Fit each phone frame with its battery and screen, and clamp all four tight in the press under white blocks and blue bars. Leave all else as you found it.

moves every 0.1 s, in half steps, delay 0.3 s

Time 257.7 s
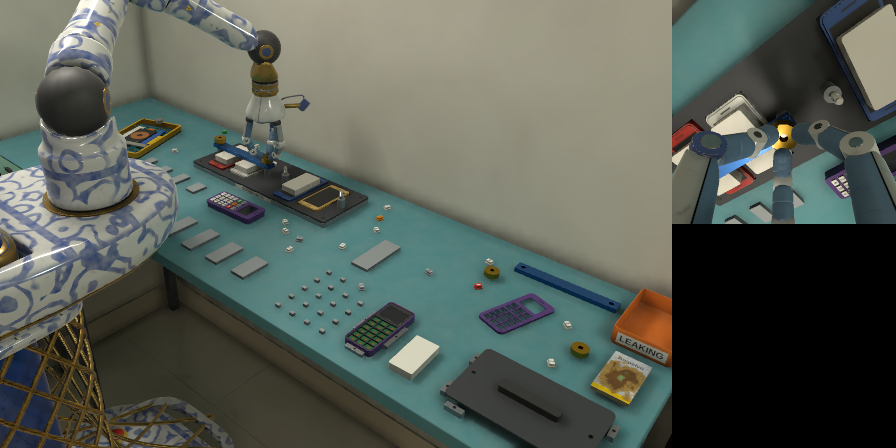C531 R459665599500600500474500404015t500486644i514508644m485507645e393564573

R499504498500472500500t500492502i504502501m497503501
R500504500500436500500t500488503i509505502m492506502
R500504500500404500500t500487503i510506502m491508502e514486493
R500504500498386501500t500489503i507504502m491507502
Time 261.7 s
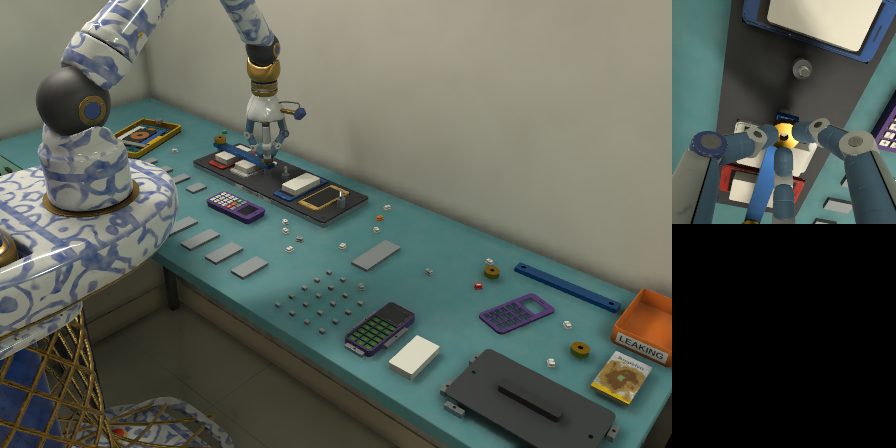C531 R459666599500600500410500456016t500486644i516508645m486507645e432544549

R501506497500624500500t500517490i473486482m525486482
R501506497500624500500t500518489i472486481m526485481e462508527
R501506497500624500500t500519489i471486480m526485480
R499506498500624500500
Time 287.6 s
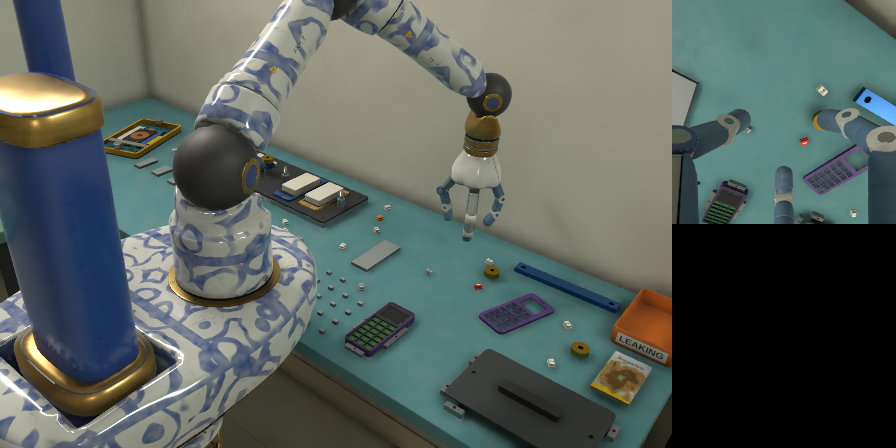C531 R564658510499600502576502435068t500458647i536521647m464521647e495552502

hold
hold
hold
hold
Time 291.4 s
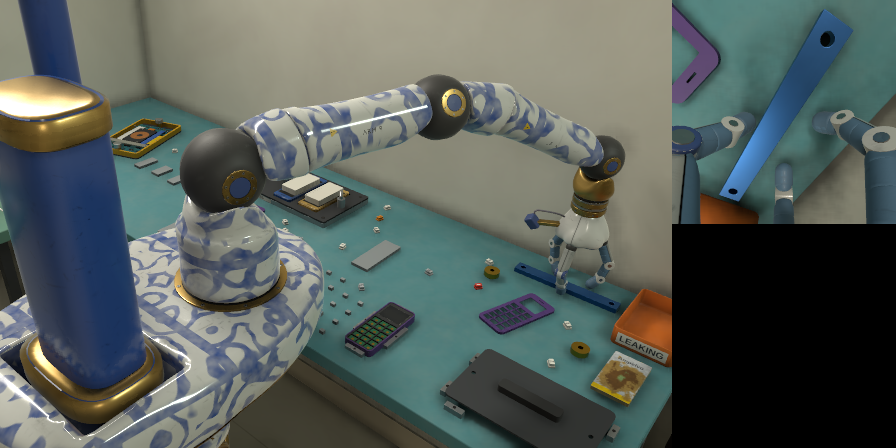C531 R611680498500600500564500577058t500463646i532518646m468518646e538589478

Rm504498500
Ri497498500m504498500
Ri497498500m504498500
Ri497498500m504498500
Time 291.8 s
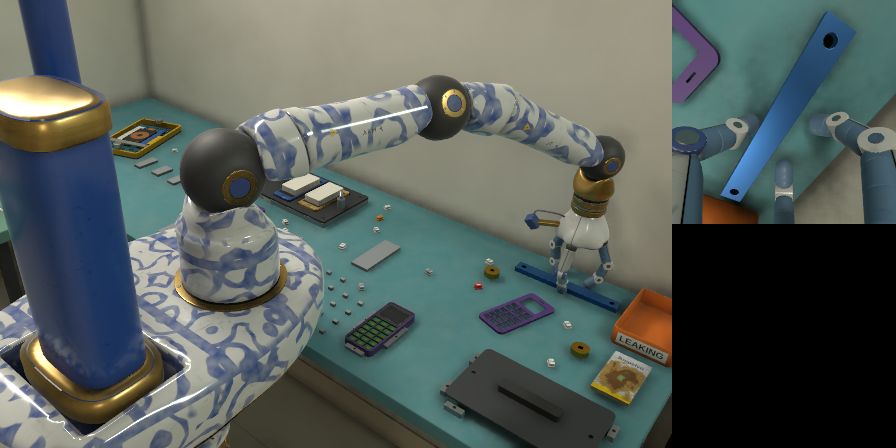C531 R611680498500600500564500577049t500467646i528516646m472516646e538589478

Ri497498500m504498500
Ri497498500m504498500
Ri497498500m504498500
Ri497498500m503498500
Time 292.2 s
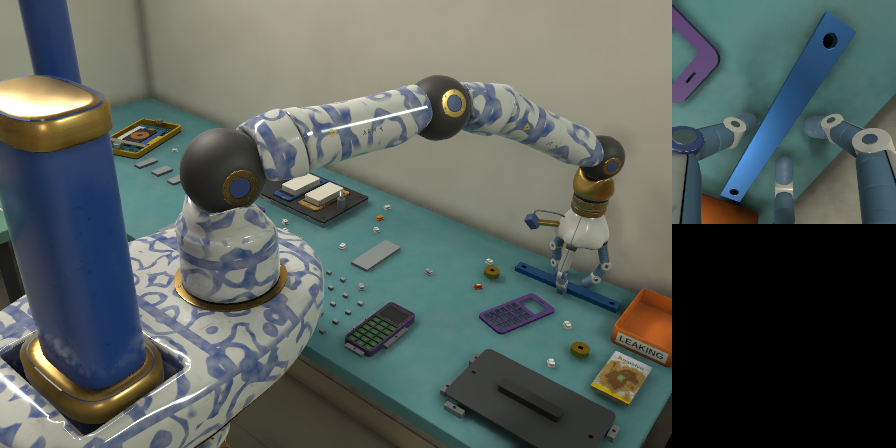C531 R611680498500600500564500577043t500465646i524514646m477513646e538589478

Ri496498500m504498500
Rm503498500
Ri496498500m504498500
Ri496498500m504498500
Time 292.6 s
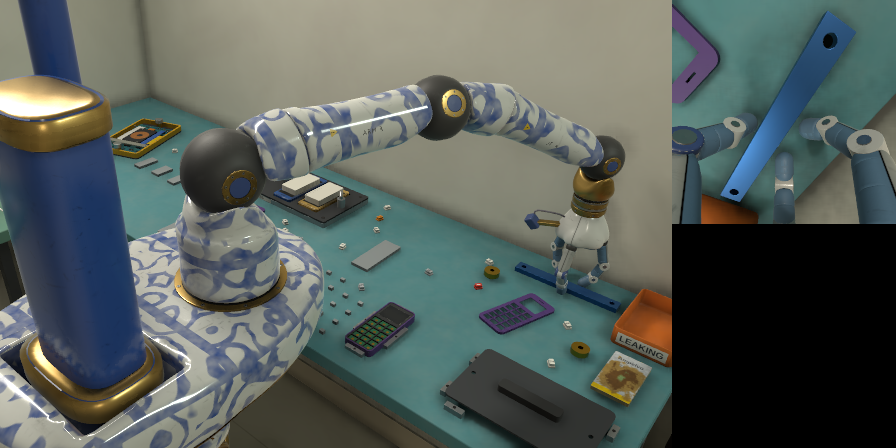C531 R611680498500600500564500577038t500465646i520511646m481511646e538589478

Rm504498500
Ri496498500m504498500
Ri496498500m504497500
Ri496498500m504497500
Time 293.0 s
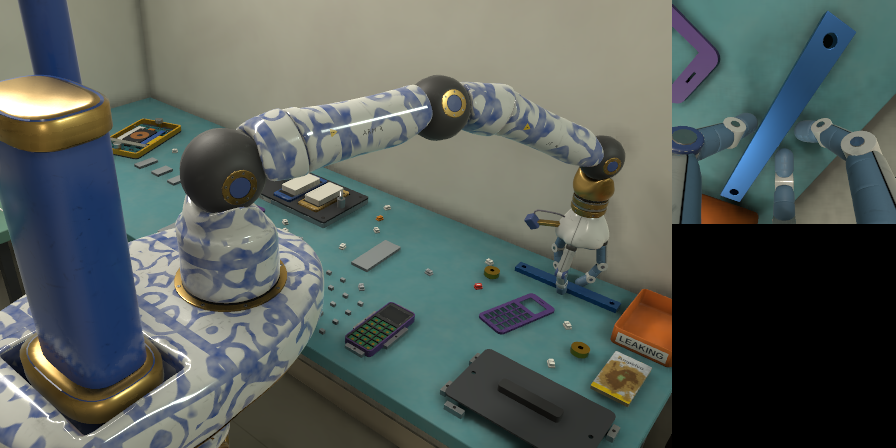C531 R611680498500600500564500577032t500465646i516509646m485509646e538589478

Ri496498500m504497500
Ri496498500m504498500
Ri496498500m504498500
Ri496497500m504497500
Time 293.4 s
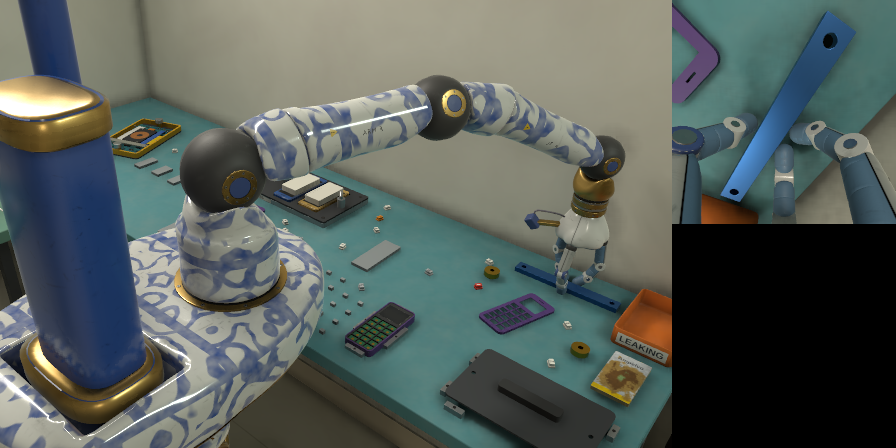C531 R611680498500600500564500577025t500465646i512507646m489506646e538589478

Ri496497500m504497500
Ri496497500
Rt500503499i496498497m504498497
Rt500507498i492496494m508496494
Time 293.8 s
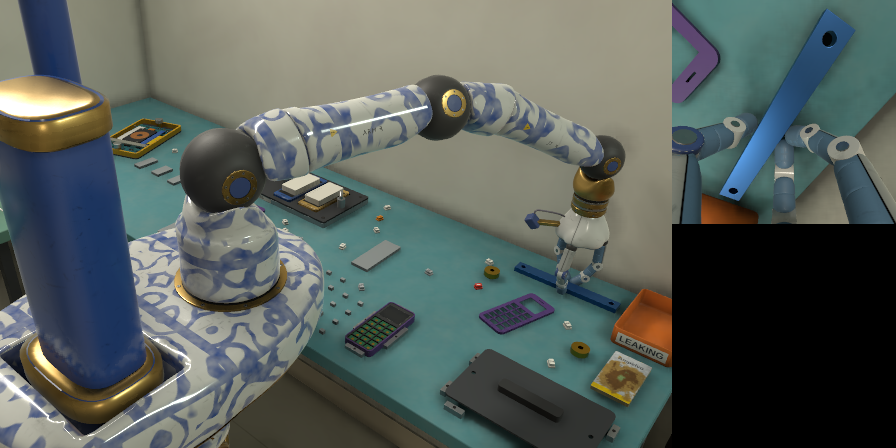C531 R611680498500600500564500577018t500465646i508504647m494504647e538589478

Rt500509498i489495492m511494492
hold
Ri490495494
Rt500508498
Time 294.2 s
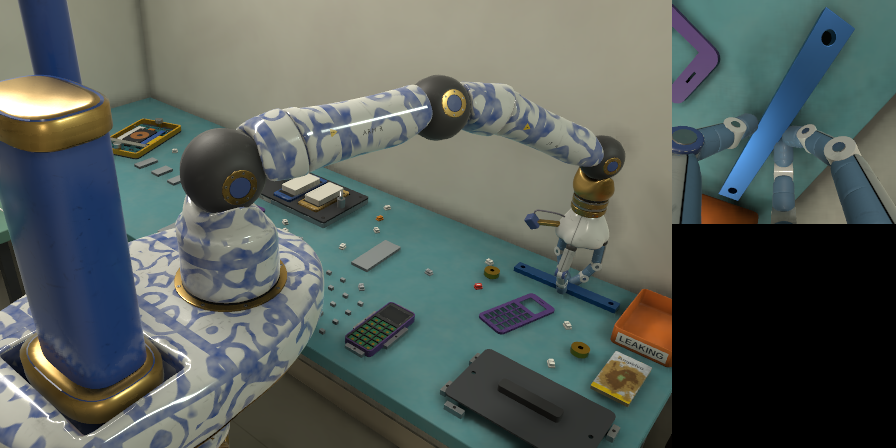C531 R611680498500600500564500577015t500466646i506503646m495503646e538590478

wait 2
Rt500507498
R500498500m510495494
R500492500i491496495
R500484500t500506498
R500472500m509495495
R500458500t500506499
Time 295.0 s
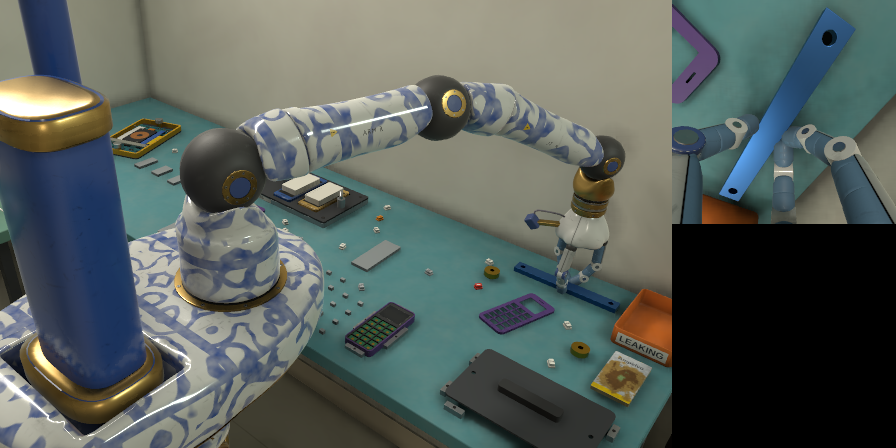C531 R611680498499600500564500577015t500467646i506503646m495503646e538589478

R500442500
R493432503
R467432520i492496495
R439438540e446420544
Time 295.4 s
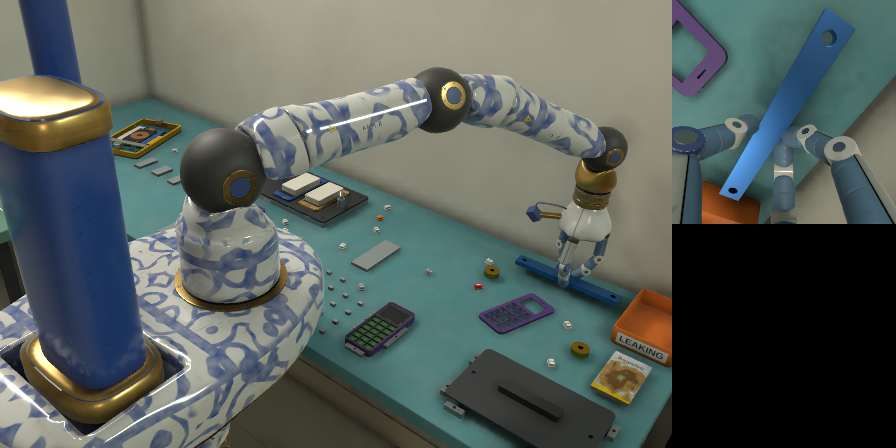C531 R612674498500600500564500577015t500467646i506503646m495503646e537586478

R419458552
R409478559
R407492560
R406496563
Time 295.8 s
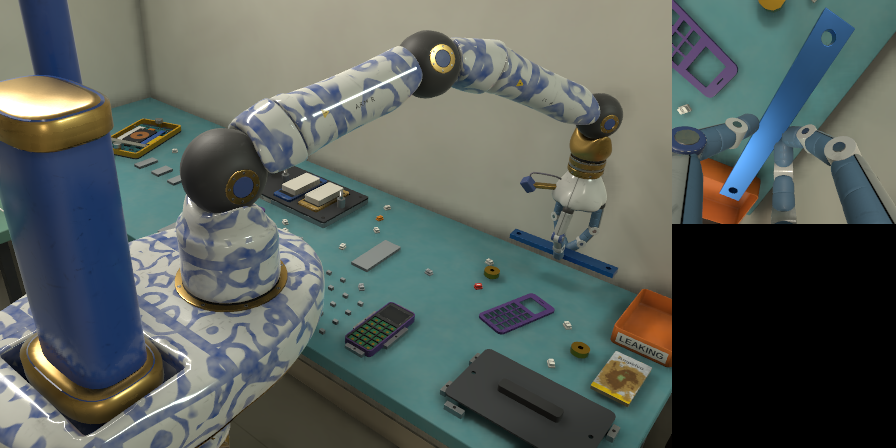C531 R603660504500600501564499577015t500466646i507503646m495503646e527568485

R406500563
R405500561
R405500561e433474532
R405498561500500500500e432478530
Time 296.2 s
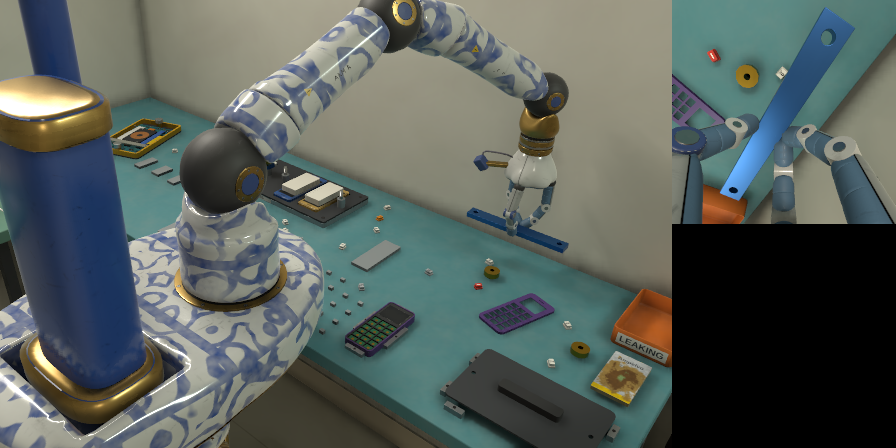C531 R586658515500600501564499577015t500466646i507503646m495502646e516559491

R408498562
R408500562
R406498563
R407498560
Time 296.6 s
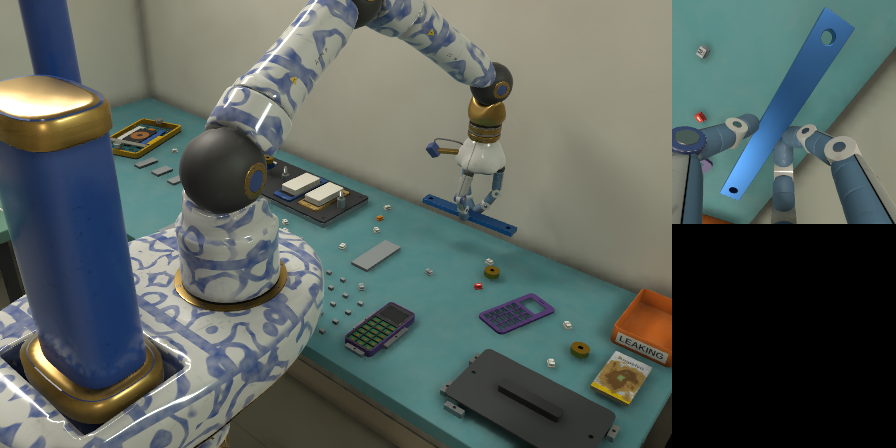C531 R563658530501600501564499577015t500466646i507503646m495502646e499552499

R407498560
R405500561e441500520
R407500560e441504520
R407500560501500502500e443504516
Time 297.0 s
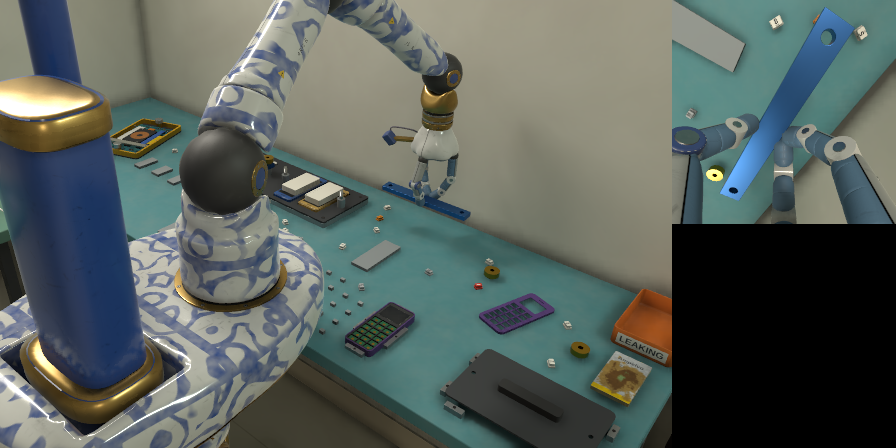C531 R543658543501600500564499577015t500466646i507503646m495502646e487550503

R405498561
R406498563
R408500562
R407502560
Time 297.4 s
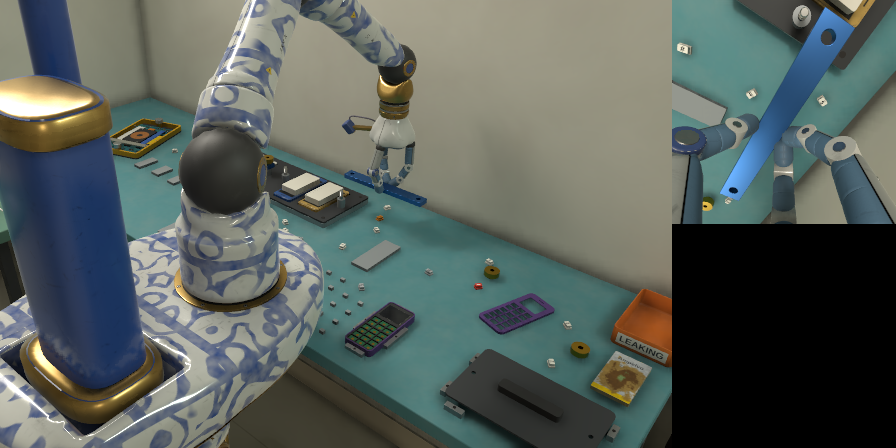C531 R526658554500600500564499577015t500466646i507503646m495502646e477551506

R407506560502500499500
R411512559
R430522547
R451530532
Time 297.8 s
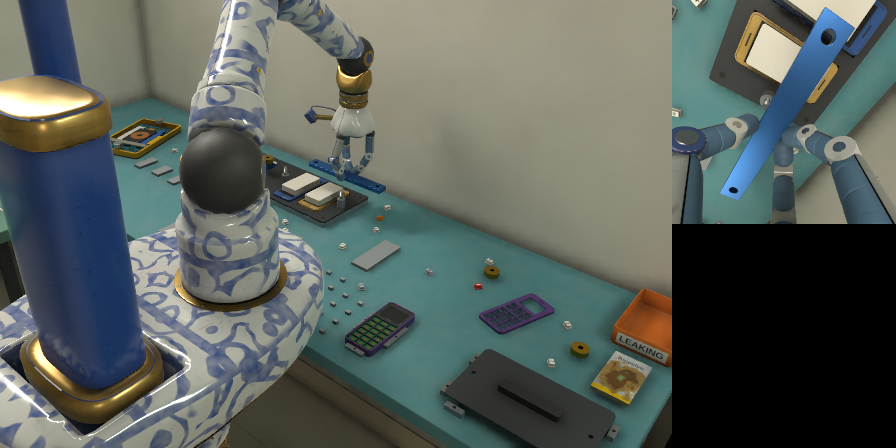C531 R506659567500600500564500577015t500466646i507503646m495502646e467554509

R475522517
hold
hold
hold
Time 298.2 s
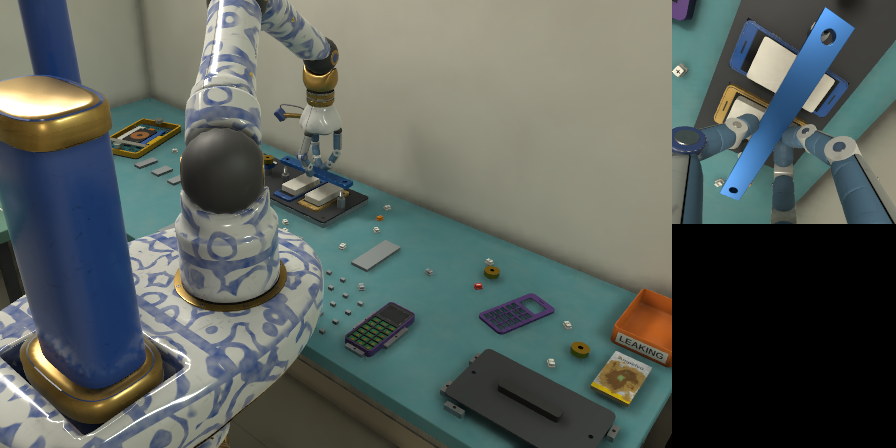C531 R489664578501600501564499577015t500466647i507503646m495502646e459561513

R504502498499502503500e499506503
R505506497
R504508498
R502506499
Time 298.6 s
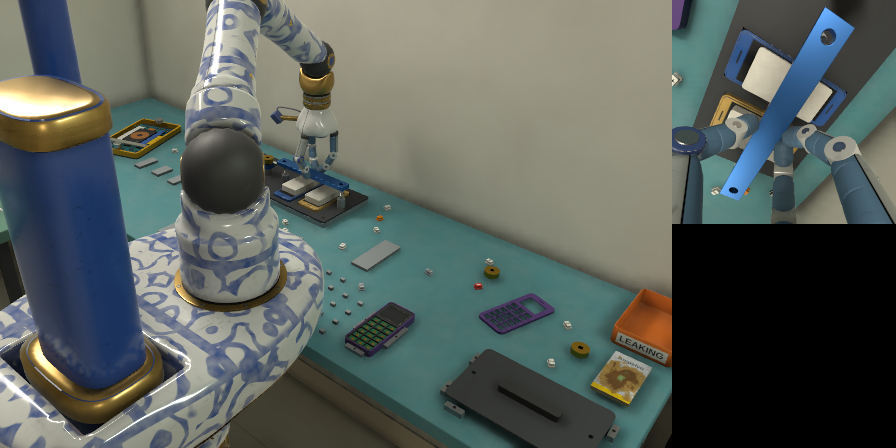C531 R489664578501600501564499577015t500466647i507503646m495502646e459561513

R500510500
R500514500
R500516500
R501514497
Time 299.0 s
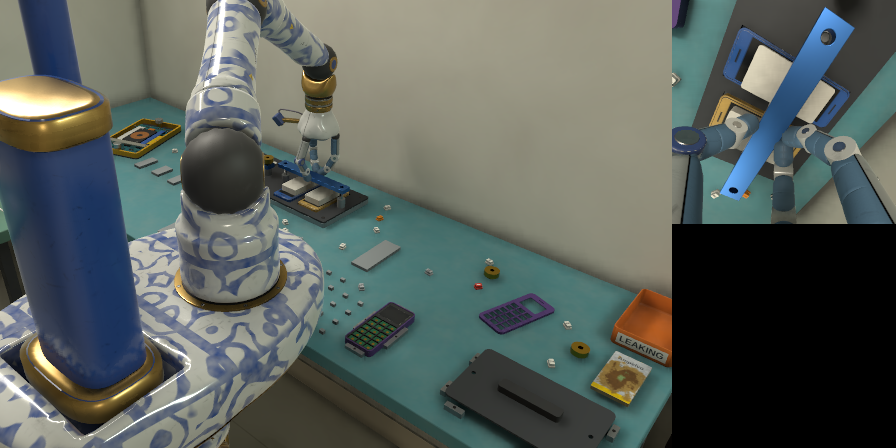C531 R490666577500600501565500576015t500466647i507503646m495502646e459562514

R502512499
R500508500
hold
Rt500505498i494497496m507497496
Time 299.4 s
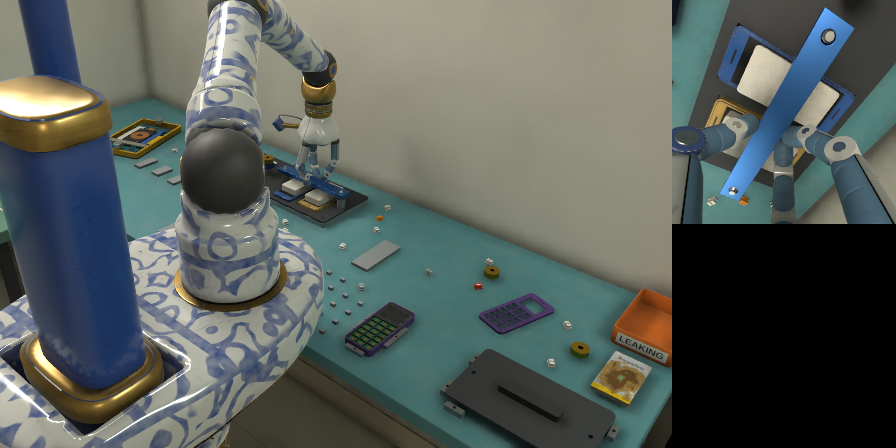C531 R490669577500600501565500576015t500466646i507503646m495502646e460564515

Rt500502500i498499499m502499499
Rt500499500i501500500m499500500
Rt500499500i501501500m499500500
Rt500498500i501501500m498501500
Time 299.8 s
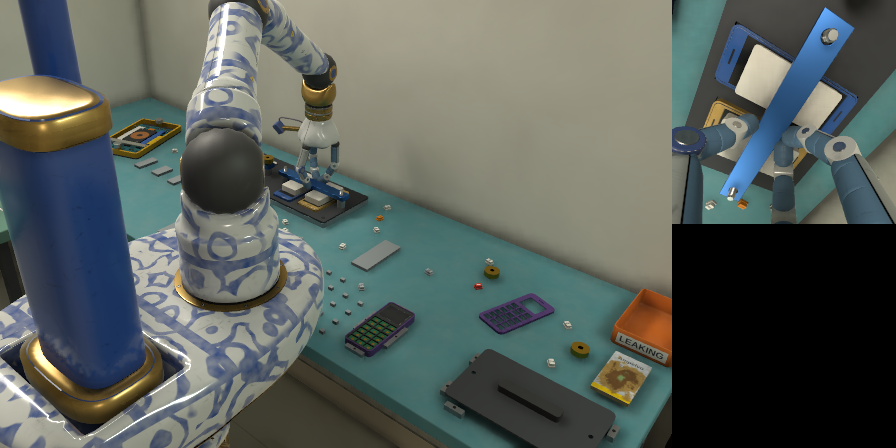C531 R490671577500600501565500576015t500466646i507503646m495503646e460565515

Rt500498500i502501500
Rt500495500i506504500m493504500
Rt500490500i516510500m484509500
Rt500489500i521513500m478513500
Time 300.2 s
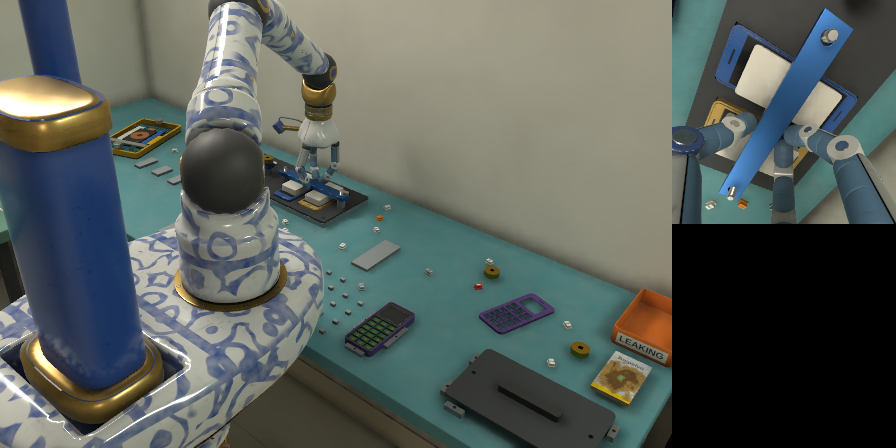C531 R490670577500600501565500576020t500464647i509504646m493504647e460565515

Rt500493500m481511500
Rt500499500i510506500
Rt500502500
Rt500504500
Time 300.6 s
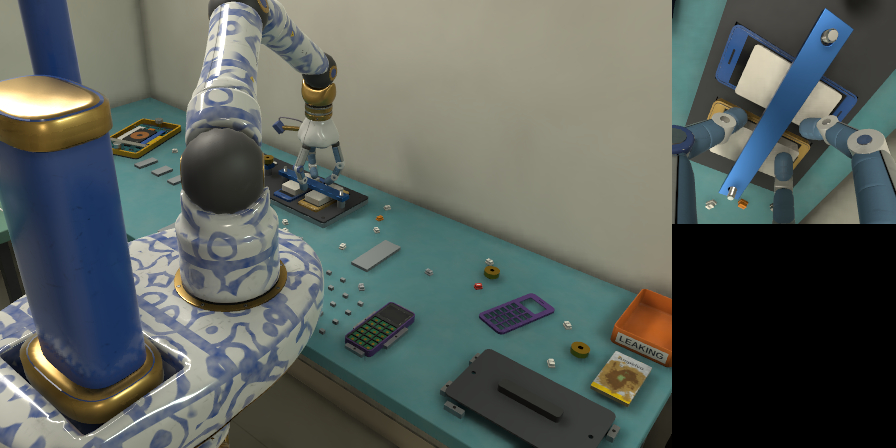C531 R490670577500600501565500576057t500453647i527515646m473515647e460565515

Rt500504500
Rt500505500
Rt500505500
Rt500505500
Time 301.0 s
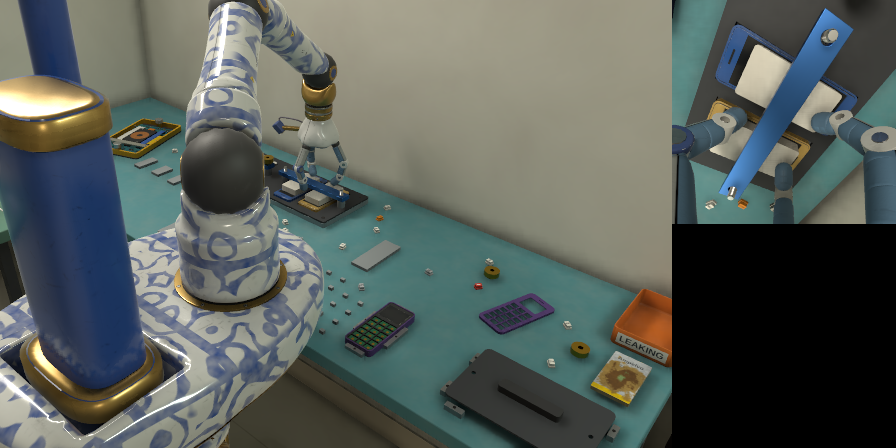C531 R490670577500600501565500576062t500456647i531518646m468518646e460565515

Rt500504500
hold
hold
hold
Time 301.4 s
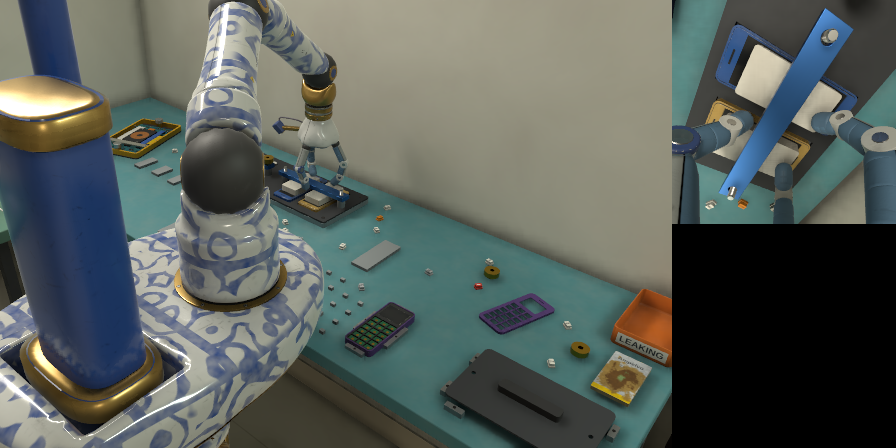C531 R490670577500600501565500576058t500462647i531518646m468518646e460565515

hold
R500482500t500506500i496498500m504498500
R505464496
R522448481500494500500t500506500i496498500m504498500
R544446461500486500500t500506500i496498500m504498500
R564460445500482500500i496498500m504498500
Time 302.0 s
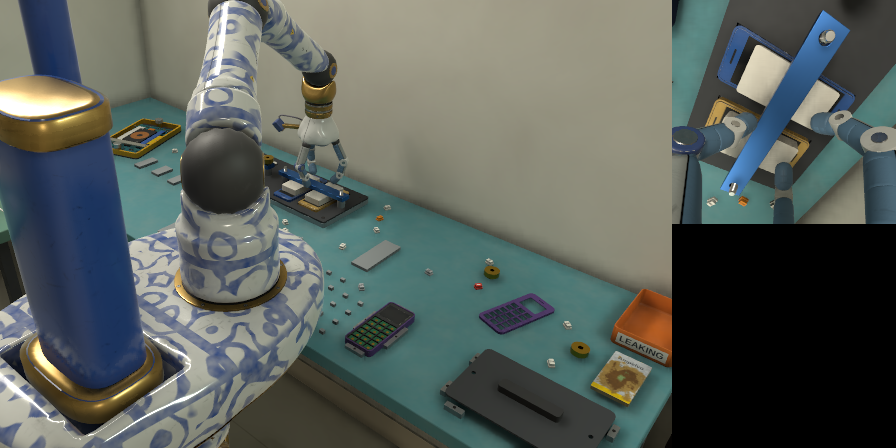C531 R490667577500600501565500576051t500467647i529517646m471517646e460562514

R574480433498480501500i496498500m504498500
R582494430498480501500t500504499i496498499m504498499
R583498427500480500500t500500499i499499500m501499500e543474479
R583498427499480498500t500499500
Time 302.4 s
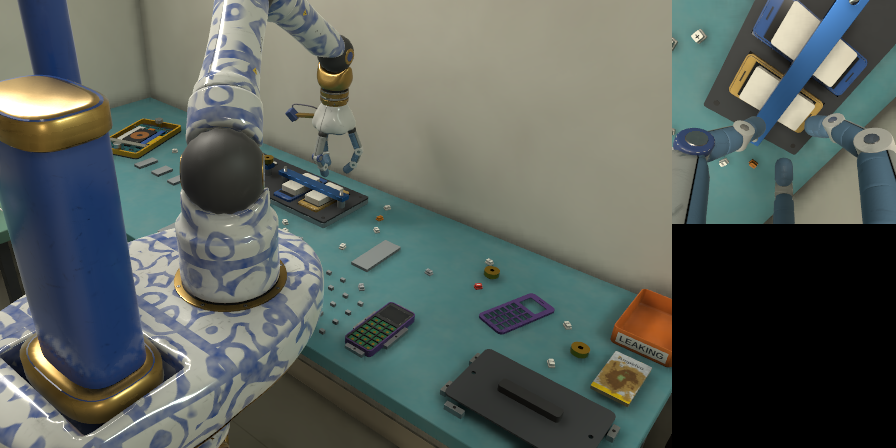C531 R500659569500600501557499582041t500473647i525515646m474515646e464554509

R581500428497480499500m500500501
R583500429498478501500
R583500429500478500500
R581500428499480498500
